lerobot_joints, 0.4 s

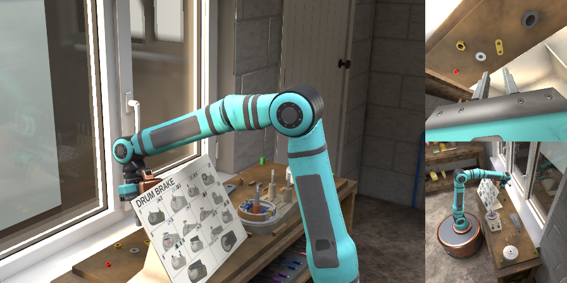R joints -10 10 104 10 84 -153, 649 145 819, -34 12 -93, -34 -94 0, 29. Base. Camera -388 1252 1564, 55 -78 -31, -82 -58 1
{"j1.pos": -10.0, "j2.pos": 10.5, "j3.pos": 103.9, "j4.pos": 10.4, "j5.pos": 84.0, "j6.pos": -153.2, "grip.pos": 26, "forward.pos": 0.0, "left.pos": 0.0, "turn_left.pos": 0.0}

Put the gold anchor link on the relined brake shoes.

{"j1.pos": -7.8, "j2.pos": 13.7, "j3.pos": 106.2, "j4.pos": 11.9, "j5.pos": 83.0, "j6.pos": -155.9, "grip.pos": 26, "forward.pos": 0.0, "left.pos": 0.0, "turn_left.pos": 0.0}
